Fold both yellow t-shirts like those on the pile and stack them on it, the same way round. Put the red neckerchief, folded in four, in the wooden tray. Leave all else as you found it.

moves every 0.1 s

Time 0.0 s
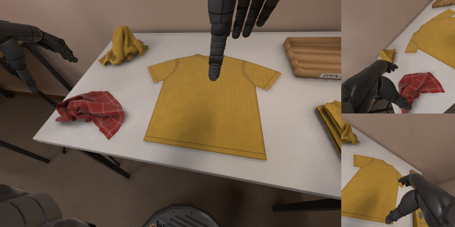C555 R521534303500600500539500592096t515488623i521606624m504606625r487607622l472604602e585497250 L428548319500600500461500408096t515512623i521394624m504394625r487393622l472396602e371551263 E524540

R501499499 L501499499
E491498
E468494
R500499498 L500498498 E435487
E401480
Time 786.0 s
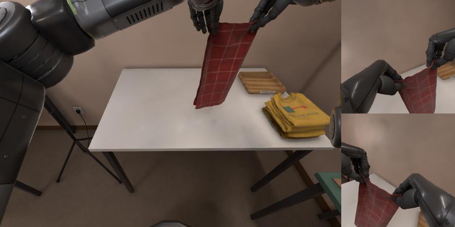C547 R566532373456587521473465590000t515536625i522549625m504549626r488547622l473549609e605560295 L535532367534588535505535406000t516462625i522450625m504453625r487453622l473451609e447523304 E500542

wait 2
B503498499
B508493497
B516486495
B523478493
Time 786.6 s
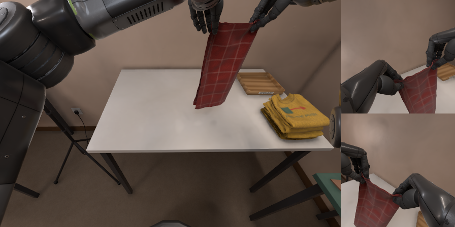C546 R566532374456587521473464589000t515536625i522549625m504548626r488547622l473549609e607560297 L535532368534587535505535407000t516462625i522450625m504453625r487453622l473451609e449523306 E500542

B530472491
B536467489
B542462487
B545458486
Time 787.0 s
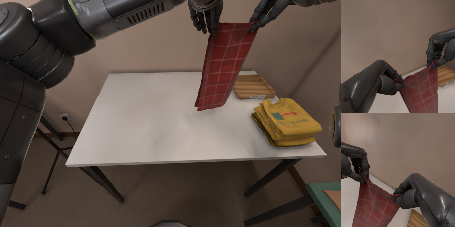C546 R566532374456587521473465590000t515536625i522549625m504548626r488547622l473549609e608560298 L535532368534588535505535406000t516462625i522450625m504453625r487453622l473451609e450523307 E500542

B549455485
B551453484
L499498498 B553451484
B554450483
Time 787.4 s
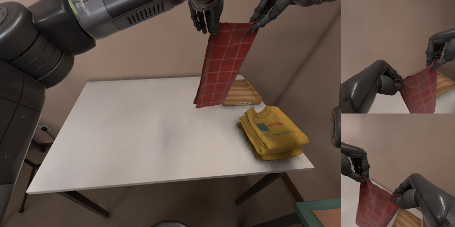C546 R566532373456587521473465590000t515536625i522549625m504548626r488547622l473549609e609560298 L535532368534588535505535406000t516462625i522450625m504453625r487453622l473451609e451523308 E500542

B554451484
B553452484
B549455485
B545458486
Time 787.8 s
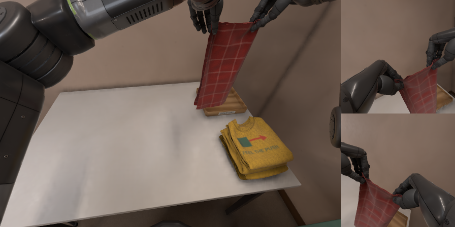C547 R566532373456587521473465590000t515536625i522549625m504548626r488547622l473549609e608560297 L535532367533588534505535406000t516462625i522450625m504453625r487453622l473451609e449523306 E500542

B541462487
B535467489
B530472490
B523479493
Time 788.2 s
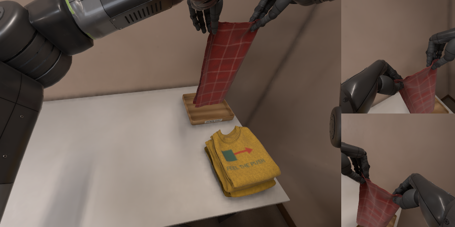C547 R565532373456587521473465590000t515536625i522549625m504548626r488547622l473549609e605560295 L535532367533588535505535406000t516462625i522450625m504453625r487453622l473451609e446522303 E500542

B517485495
B509492497
hold
hold
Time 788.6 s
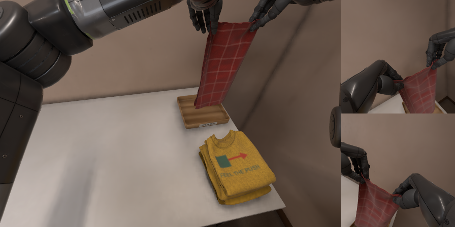C547 R565532372456587521473465590000t515536625i522549625m504549626r488547622l473549609e604560294 L534532367533588534505535406000t516462625i522450625m504453625r487453622l473451609e446522303 E500542

R498498497
hold
hold
hold
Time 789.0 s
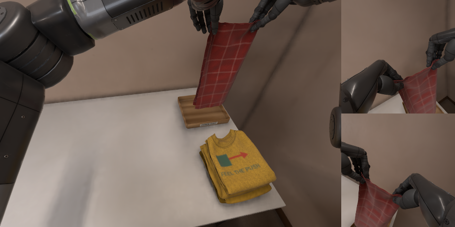C547 R566532373456587521473465590000t515536625i522549625m504549626r488547622l473549609e605560295 L535532368534588535505535406000t516462625i522450625m504453625r487453622l473451609e447523304 E500542

hold
hold
R498498498 L498498498
hold
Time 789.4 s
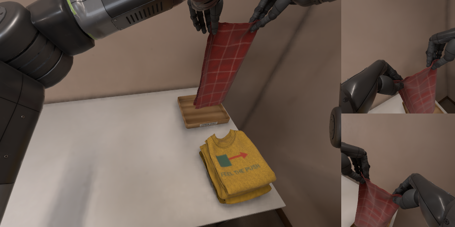C547 R566532373456587521473465590000t515536625i522549625m504548626r488547622l473549609e605560295 L535532367534588535505535406000t516462625i522450625m504453625r487453622l473451609e447523304 E500542

hold
hold
hold
hold
